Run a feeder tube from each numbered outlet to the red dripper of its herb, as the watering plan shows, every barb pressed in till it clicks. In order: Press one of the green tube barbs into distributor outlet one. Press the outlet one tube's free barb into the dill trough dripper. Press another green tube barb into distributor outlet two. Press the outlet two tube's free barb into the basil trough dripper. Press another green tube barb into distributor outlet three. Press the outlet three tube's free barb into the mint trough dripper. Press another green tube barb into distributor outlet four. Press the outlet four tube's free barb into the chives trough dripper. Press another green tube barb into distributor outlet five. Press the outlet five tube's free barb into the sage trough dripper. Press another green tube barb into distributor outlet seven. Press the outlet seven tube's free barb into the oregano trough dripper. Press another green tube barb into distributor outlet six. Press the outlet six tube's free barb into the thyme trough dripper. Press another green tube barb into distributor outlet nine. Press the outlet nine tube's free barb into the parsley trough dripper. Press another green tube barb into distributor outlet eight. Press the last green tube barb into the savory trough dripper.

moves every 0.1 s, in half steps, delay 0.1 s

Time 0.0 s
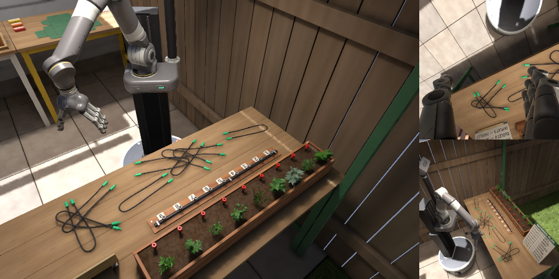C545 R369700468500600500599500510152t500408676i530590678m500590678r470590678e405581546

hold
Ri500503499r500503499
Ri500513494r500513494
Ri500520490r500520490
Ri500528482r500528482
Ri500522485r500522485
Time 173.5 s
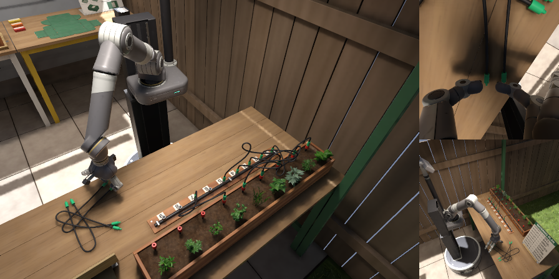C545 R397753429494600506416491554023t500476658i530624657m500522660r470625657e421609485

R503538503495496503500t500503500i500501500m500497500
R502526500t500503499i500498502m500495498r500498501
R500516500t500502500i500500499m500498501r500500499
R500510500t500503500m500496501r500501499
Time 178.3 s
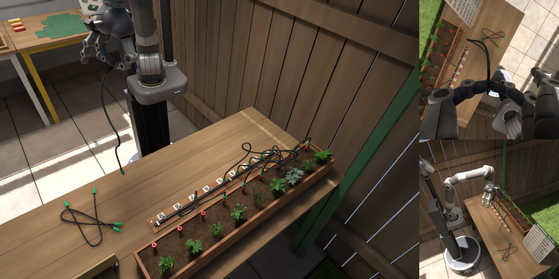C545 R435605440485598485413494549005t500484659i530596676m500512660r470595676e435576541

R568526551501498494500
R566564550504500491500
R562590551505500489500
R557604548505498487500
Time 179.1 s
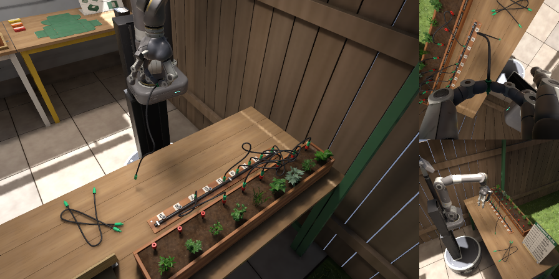C545 R461644461500600491412505547005t500484659i530596676m500512660r470595676e431574561

R534622531499500485500
R531622526499498487500
R526622519496498489500
R524622514492500490500
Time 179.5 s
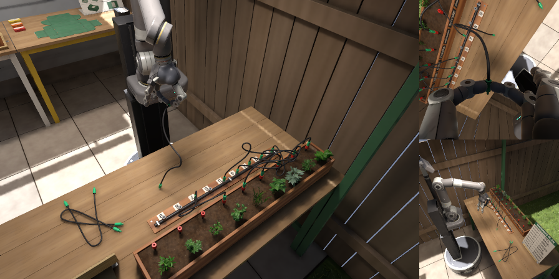C545 R469672467509599490412513547005t500484659i530596676m500512660r470595676e431574562

R522626509490502489500
R524628504488500489500
R523630497488500489500
R524630493488502491500
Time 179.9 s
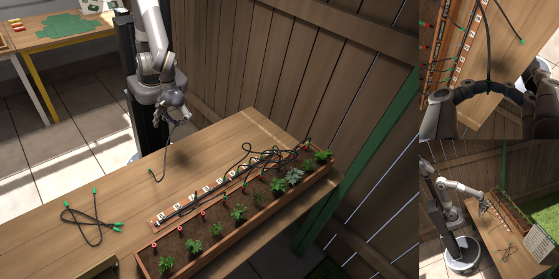C545 R474701468517597483414523546005t500484659i530596676m500512660r470595676e434574553

R527626490485502492500
R528614484483502494500
R528592476482504498500
R528564469481500502500
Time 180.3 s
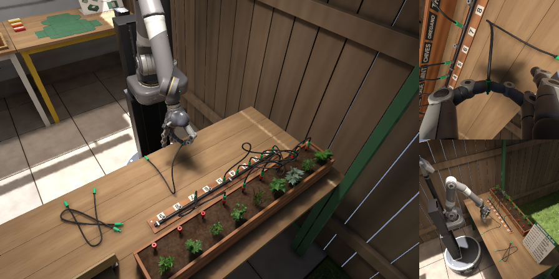C545 R481726464520594473416531545005t500484659i530596676m500512660r470595676e444578532

R529534466480490508500
R529514462479484510500
R534510459477480511500
R539510447468472515500
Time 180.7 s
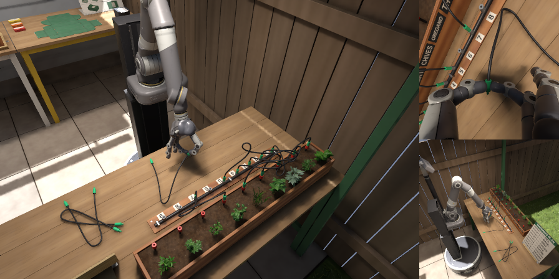C545 R487731456517590461410531531005t500484659i530596676m500512660r470595676e454582526

R547510439459464517500e578530490
R549508438454460514500e574536480
R547508439452462511500
R542510442451466507500
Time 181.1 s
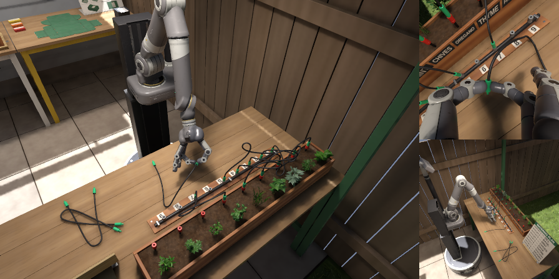C545 R497733442522576439403524495005t500484659i530596676m500512660r470595676e470590522

R539512447450472503500
R536512453451478499500
R532514458451484499500
R527520465451494499500
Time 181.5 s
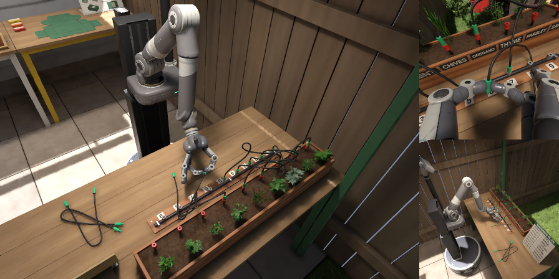C545 R505735432534551421406517471005t500484659i530596676m500512660r470595676e484604511

R523526471451502499500
R520528476452506501500
R517530481454506504500
R511526488462506504500
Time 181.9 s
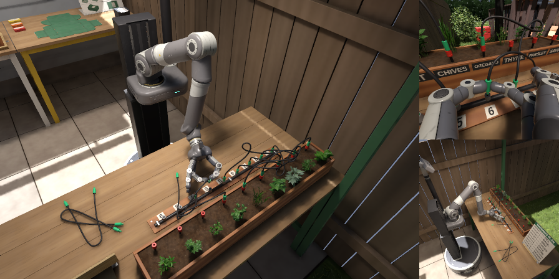C545 R510740426531522408405505469005t500484659i530596676m500512660r470595676e501628505

R508522494473506502500
R503512497485504501500
R500504498494502501500
hold
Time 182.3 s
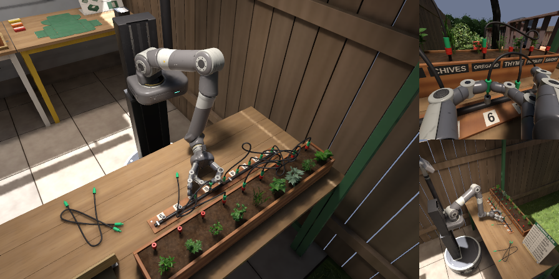C545 R511743425528511405404500472005t500484659i530596676m500512660r470595676e506639504

hold
hold
hold
hold
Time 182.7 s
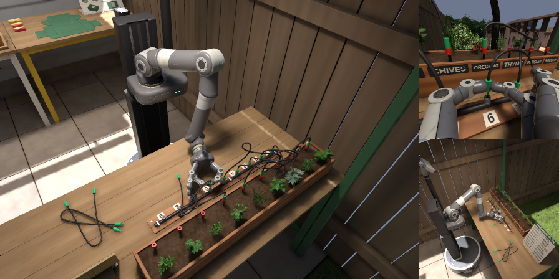C545 R511743425528510405404500472005t500484659i530596676m500512660r470595676e506639504

hold
hold
hold
hold
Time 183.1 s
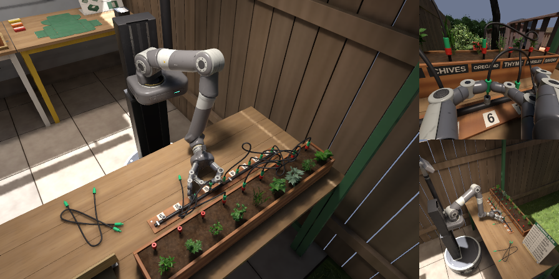C545 R511743425528510405404500472005t500484659i530596676m500512660r470595676e506639504

hold
hold
hold
R500506498
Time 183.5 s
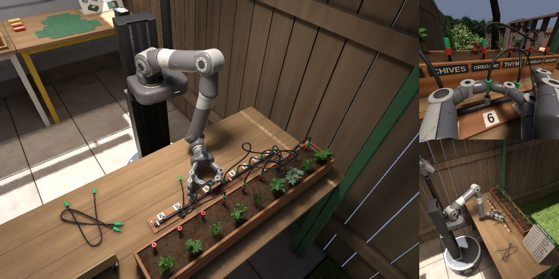C545 R511743425528510405404500472005t500484659i530596676m500512660r470595676e506639504

R500512498
R500512498
R500510500
R500510502498500500500
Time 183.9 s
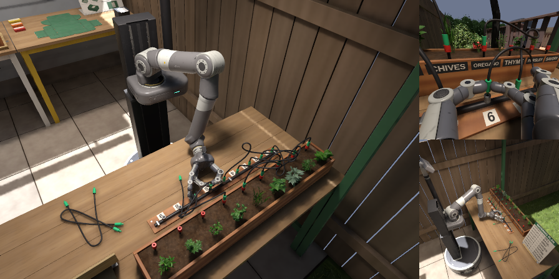C545 R511745425528510405404500472005t500484659i530596676m500512660r470595676e506641504

R500510502
R500514502496500499500
R499518504494498499500
R499520504494500499500
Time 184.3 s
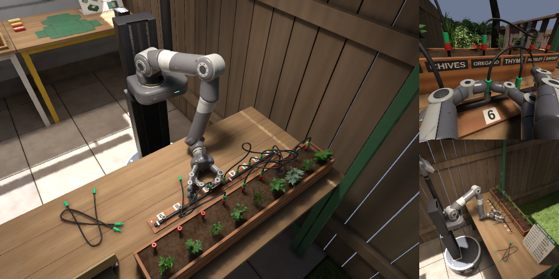C545 R511747425529506404404500471005t500484659i530596676m500512660r470595676e508646503

R499524504496500499500
R500530502
R500528502
hold
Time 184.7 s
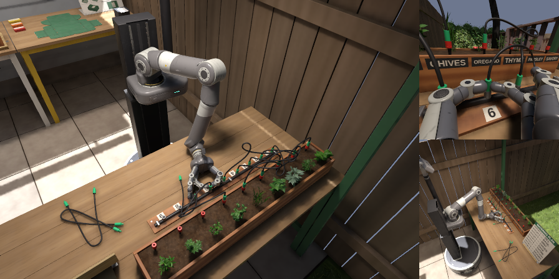C545 R511749425529503404404499471004t500484659i530596676m500512660r470595676e509650503

hold
hold
R500512502
R500506502t500513491i500499500m500480487
R500504502t500505497m500492496
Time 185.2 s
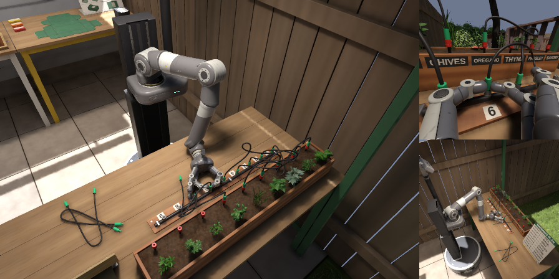C545 R511749425529504404404500471004t500484659i530596676m500512660r470595676e509650503

R500502502t500499500i500501500m500501500
Rt500498500i500501500m500502500
Rt500496500m500504500
R500502502t500495500m500505500
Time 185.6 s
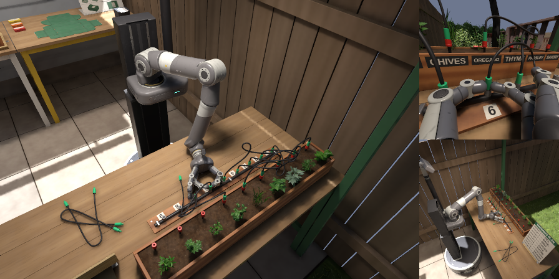C545 R511750425529505404404499471008t500482659i530596676m500513660r470595676e509650503

R499500504t500492500i500514492m500509500r500514492
R495496513t500494499i500517490r500517491
R493492523t500496499i500516490r500517490
R495490530504500501500i500516489r500516489
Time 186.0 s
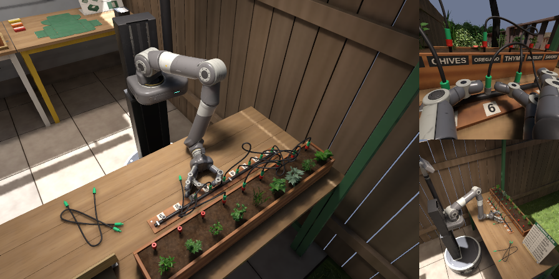C545 R510749428529505404404500471023t500476658i530610668m500521660r470611668e509649504

R501490533508500502500i500513490r500512491
R508488545516500504500i500510492r500510492
R515486557523500507500r500505495
R520482562533502510500i500505496r500503497
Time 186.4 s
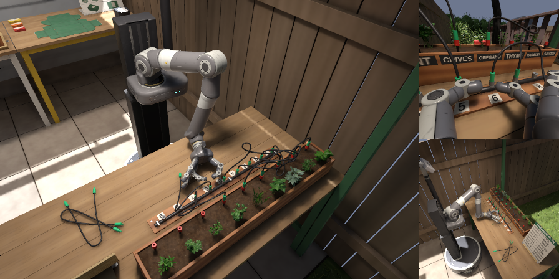C545 R511746438529517406404500471024t500475658i530621660m500522660r470623659e508637509

R521480560538502511500t500501500r500502498
R503480540533500510500i500503497r500505496
R483482512528498504500
R465490492534498504500r500503497
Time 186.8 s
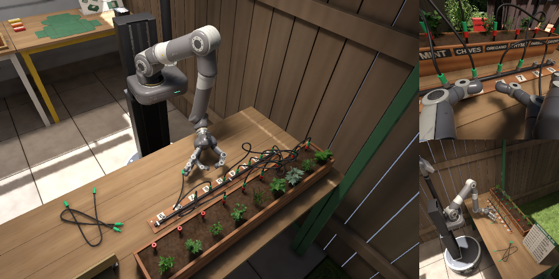C545 R512743447526541413404501472023t500476658i530625657m500522660r470624658e498616513

R454496485542500506500
R450498486544500506500
R450498484544500506500
R446500483543500508500
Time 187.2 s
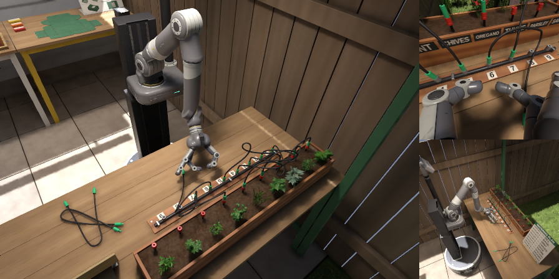C545 R502743445524566429404506473023t500476658i530625657m500522660r470625657e478600511

R444502483543498510500
R446502485541498510500
R445502487540500513500
R449502488541500518500
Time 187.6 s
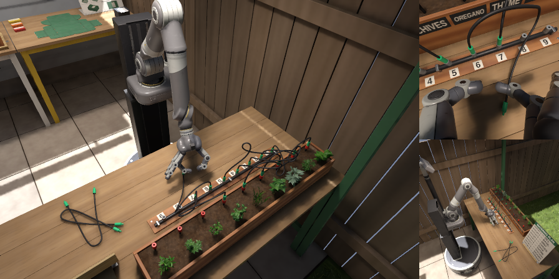C545 R490744443518586453404506474023t500476658i530625657m500522660r470625657e463593510

R453502491541500518500
R456502494541502520500
R460504495540504524500e513518478
R469504499538504523500e522526474
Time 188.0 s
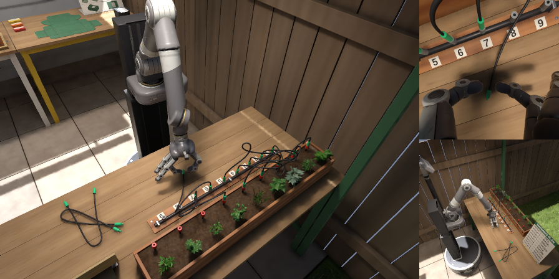C545 R480745443504598481403499476023t500476658i530625657m500522660r470625657e460594507

R475506500534504522500e525530471
R484510500525502516500e522528474
R492512500514502509500e517522481
R496508501507502506500
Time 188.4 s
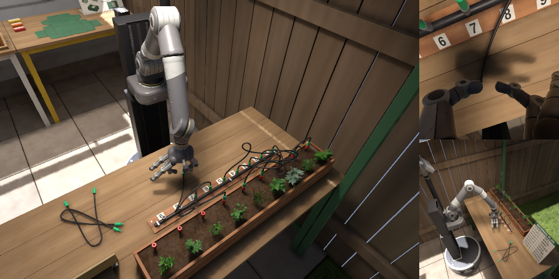C545 R476747444492600500403492477023t500476658i530625657m500522660r470625657e464599502

R498502500501500502500
hold
hold
R502496500
R503494507498504500500
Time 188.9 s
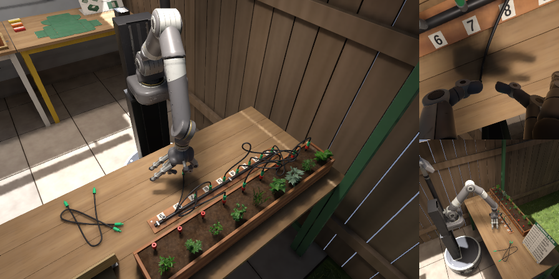C545 R475747444491600500403491477023t500476658i530625657m500522660r470625657e465600502

R507504522490518498500
R512518538484532498500
R515518541484530498500
R513512534488522499500
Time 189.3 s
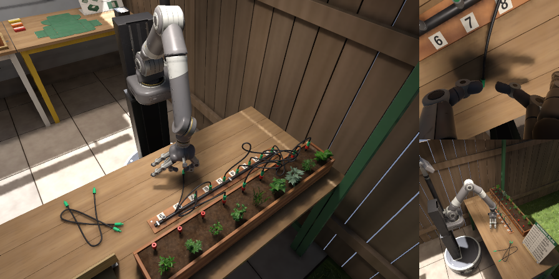C545 R477749449492599494401491494023t500476658i530625657m500522660r470625657e470598508

R508512520494512501500
R504516507
R501512502
hold
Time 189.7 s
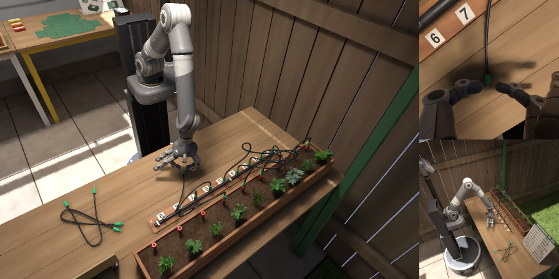C545 R479752453491599490400491502023t500476658i530625657m500522660r470625657e473598509

hold
hold
R498520500506492499500t500503501m500497500
R496536499508484500500t500502499i500498502m500495498r500498502
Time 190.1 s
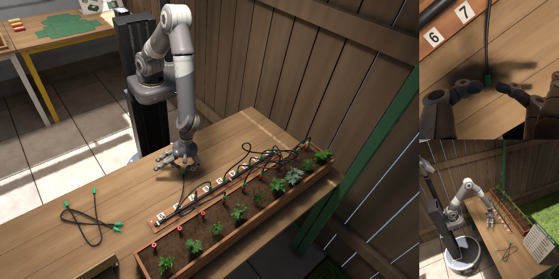C545 R479752453491599491400491501023t500476658i530625657m500522660r470625657e473599507

R497536497506488499500t500503500i500500501m500497500r500500501
R500526498t500503499i500498502m500495498r500498502
R500518502500500500500t500502501i500500499m500498501r500500499
R500510500t500504500m500496500
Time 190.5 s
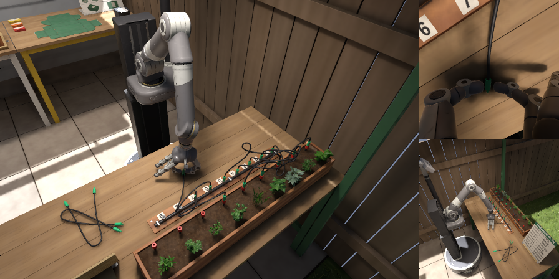C545 R479760453492599494401491494015t500479657i530623658m500517659r470623658e473604502

R500504500t500504500m500496501
Rt500504500m500495500
Rt500504500m500495500
Rt500504500m500495500
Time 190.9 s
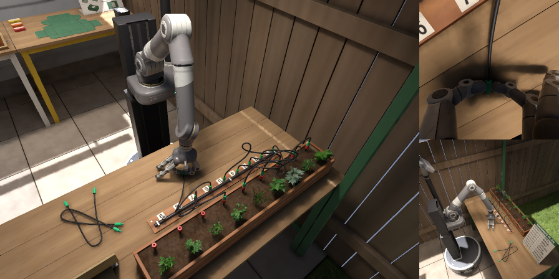C545 R479760453492599494401491494008t500482658i530619662m500513660r470619662e473604502

Rt500502498i500504496m500495497r500504496
Ri500503498r500503497
R500494500t500504497i500502498m500493496r500502498
R500484500t500504498i500502498
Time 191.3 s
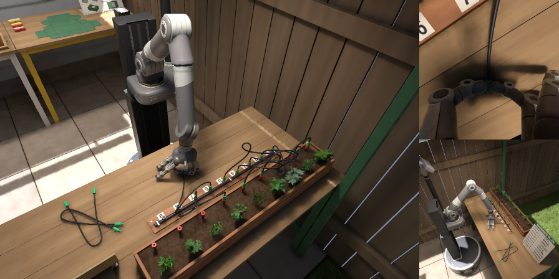C545 R479760453492599494401491494006t500483658i530620661m500512660r470618663e473604502

R500472500r500503498
R500468500t500505498i500496503m500493497r500503498
R500478500i500494504m500492496r500502498
Rt500506497i500494505
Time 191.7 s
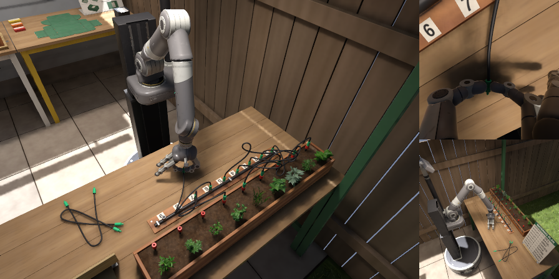C545 R479754453492599494401491494005t500483658i530619662m500512660r470619662e472600505

Ri500495503m500490495r500499500
hold
Rt500507496i500497502m500489494r500503498
R498498500498500500500
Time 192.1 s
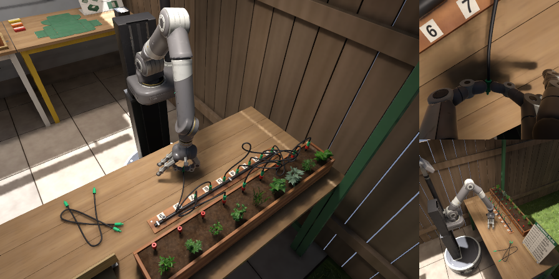C545 R479754453492599494401491494005t500483658i530613666m500512660r470613667e472600505

R497484495493498496500t500508496i500498502m500487493r500504497
R496466489485496492500
R492456482472492487500t500509495i500497502m500486492r500500499
R490452471461490483500
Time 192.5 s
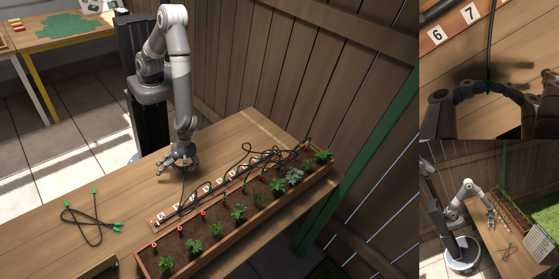C545 R478749451496599485400495492005t500483658i530611668m500511661r470616665e467594510

R492448463456488479500t500511494i500497502m500484490r500499500
R494444455451488480500
R499440451449490482500i500497502m500483489e471480520
R506438448448490484500e485490511
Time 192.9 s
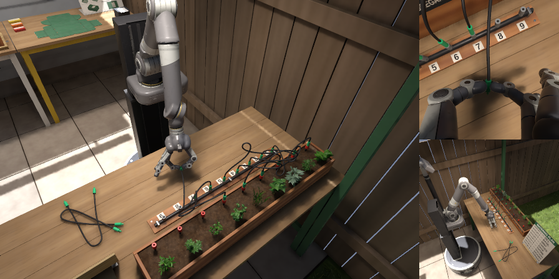C545 R477737441512587453402505483005t500484658i530608669m500511661r470609669e457587516

R511438445448490486500t500512493i500497502m500481489r500505497e500500502
R512440441447490488500e513510489
R518444442448492492500t500513492i500497501m500480487r500503497e524520477
R521446443448496492500
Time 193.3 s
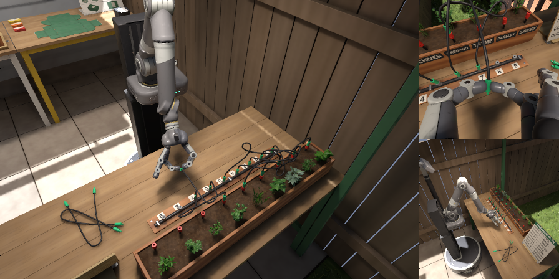C545 R479723428525561425404506473005t500483659i530605671m500511661r470612667e459589515

R529450437452500493500t500514491i500498501m500479486r500497502
R538454427458500496500t500515491i500498501r500493505
R545470414468500497500i500497502m500478485r500492505
R548492407477502495500t500515490m500477484r500495503
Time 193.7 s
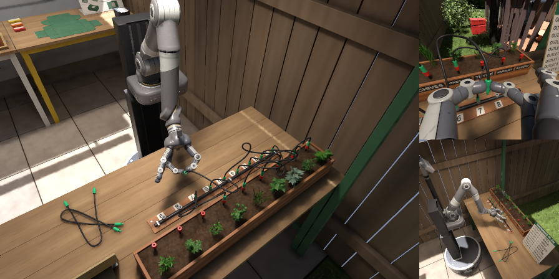C545 R486711413527533410404500471005t500484659i530603672m500511661r470608670e466596507

R546510408479502493500
R544520416479500493500t500516489i500497501m500476483r500497501e541576440
R539526429479500493500e538580443
R534532440481500494500t500517489i500497501m500474482r500496502e531580448
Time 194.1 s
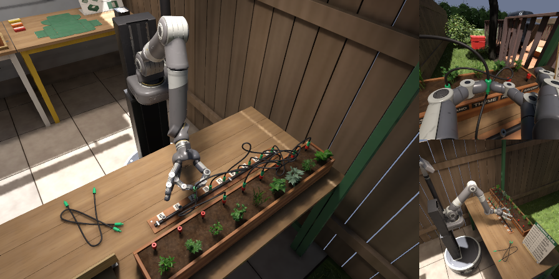C545 R496713393528517406404499471005t500484659i530599674m500511661r470603673e474611494

R526534451483500494500i500498501m500474481r500494503e523574454
R519530461487500495500e517564463
R514524475493500496500t500518488i500498501r500495502
R510516484
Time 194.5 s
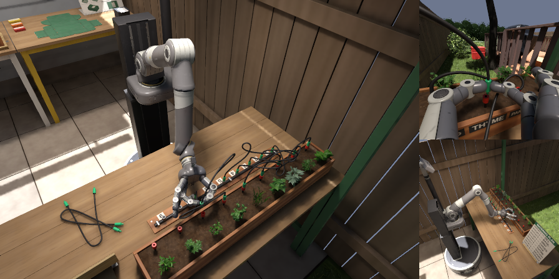C545 R501719383528505404404500471004t500484659i530597675m500511661r470597675e478625486

hold
hold
hold
hold
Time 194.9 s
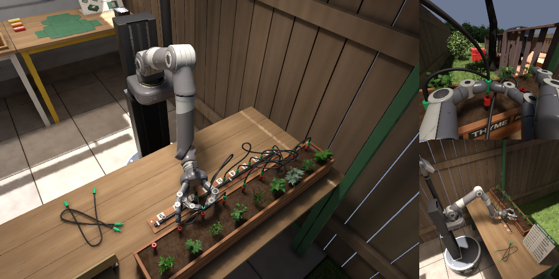C545 R502720382528505404404500472004t500484659i530596675m500511661r470595676e478626486

hold
hold
R500506498502500500500
R500512498
R500512498502500500500
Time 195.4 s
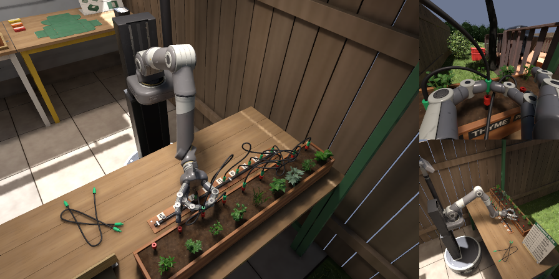C545 R502722381528506404404500472004t500484659i530596675m500511661r470595676e478627486

R500510500
R500508500
R500510500498500500500
R500514502496500499500
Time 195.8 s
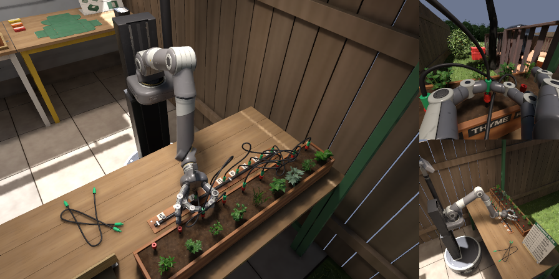C545 R502723381528505404404500471004t500484659i530596675m500511661r470595676e478628485

R500518502496500499500
R500522502496500499500i500499501m500472481
R500526502
R500532502500500498500
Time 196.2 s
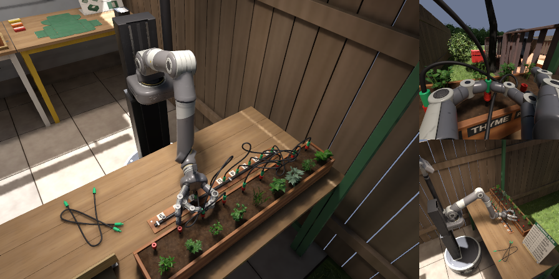C545 R502725382529501404404500471004t500484659i530595676m500511661r470595676e479632483

R500536502
R500528500502500500500
hold
hold
R500516502
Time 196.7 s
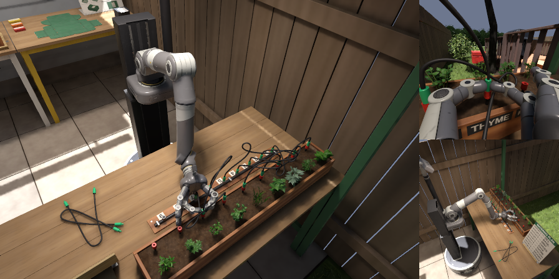C545 R502726382529501404404500471004t500484659i530595676m500511661r470595676e478633482

R500506502m500473481
R500504500t500513492i500507496m500481487r500507497
Rt500501496i500517491m500497495r500520489
Rt500493500i500521487m500510499r500522487
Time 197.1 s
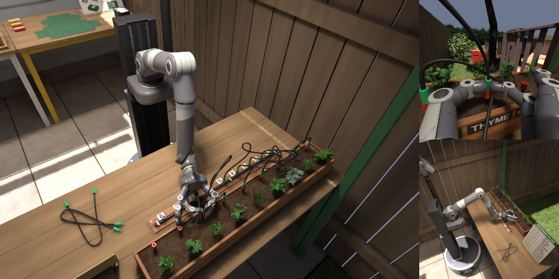C545 R502726382529502404404500471004t500484659i530598675m500511661r470598675e478632483

Rt500491500i500519487m500512499r500523484
R499502504t500491501i500514489m500513501
R499498506t500495500i500510492m500506501
R497496514t500499499m500501500
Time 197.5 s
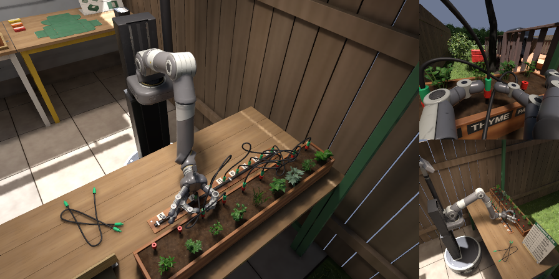C545 R502726382529502404404500471023t500476658i530620660m500522660r470624658e478632483

R493490523m500499500
R490472524504500501500e499460522
R488454524512500503500
R484442533519500506500
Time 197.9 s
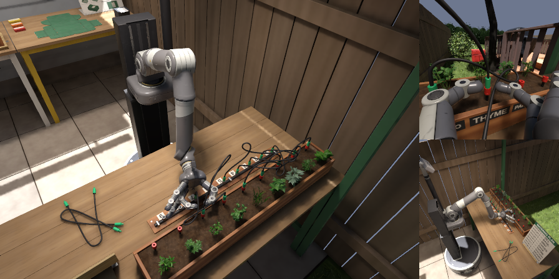C545 R501722387529505404404500471024t500476657i530624657m500522660r470625657e477623487

R475438544525500508500
R467444560529500509500
R460456575533500510500
R455472586538500513500
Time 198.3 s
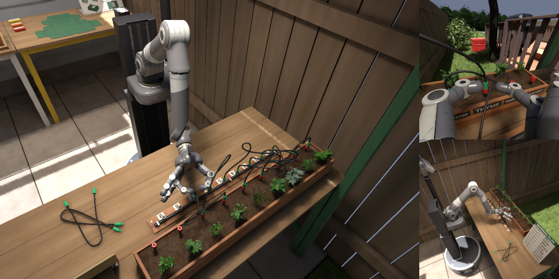C545 R495710398528525407404500471023t500476657i530624657m500522660r470625657e468599504

R450484591540500513500
R441498577534500514500
R429510557527500515500
R413524539530502521500
